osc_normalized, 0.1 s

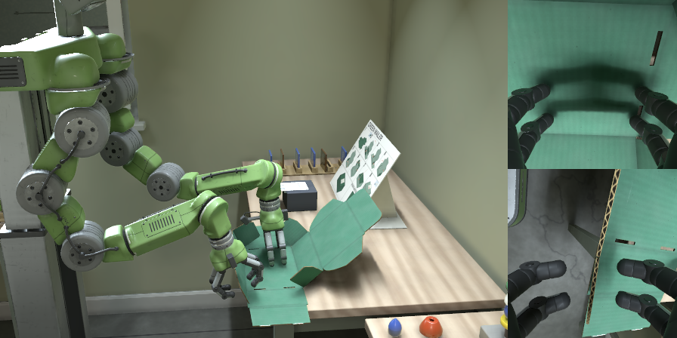R 419 -144 813, 30 8 -95, 92 23 31, 46, tips 18 -31 131, 18 31 131, -18 31 130, -18 -31 130. L 531 67 799, 10 -1 -99, -1 100 -1, 89, tips 18 52 146, 18 -52 146, -18 -52 147, -18 51 147. Base. Camera 373 -1387 1599, 6 94 -34, 100 -7 -2

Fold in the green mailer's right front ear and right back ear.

[0.060, -0.044, -0.008, -0.003, -0.008, 0.017, 0.26, 0.000, 0.000, 0.000, 0.000, 0.000, 0.000, 0.000, 0.000, 0.000, 0.000, 0.000, 0.000, 0.000, 0.000, 0.000, 0.000, 0.000, 0.000, -0.36, 0.000, 0.000, 0.000, 0.000, 0.000, 0.000, 0.000, 0.000, 0.000, 0.000, 0.000, 0.000, 0.000, 0.000, 0.000]
